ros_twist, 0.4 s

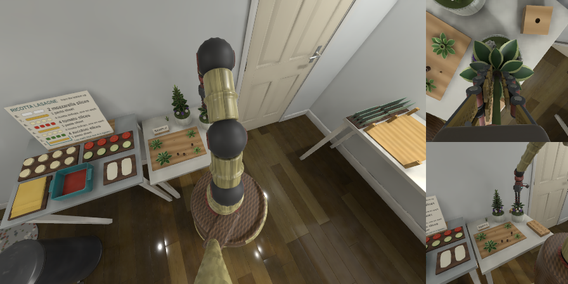R 451 -475 207, 0 0 -100, -6 -100 0, 14. Base. Camera 12 129 959, 27 -43 -86, -84 -54 0

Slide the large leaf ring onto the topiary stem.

twist: {linear: {x: 0.002, y: -0.001, z: -0.001}, angular: {x: 0.00, y: 0.00, z: 0.00}}
gripper: {position: 0.024}
cmd_vel: {linear: {x: 0.000, y: 0.000}, angular: {z: 0.000}}
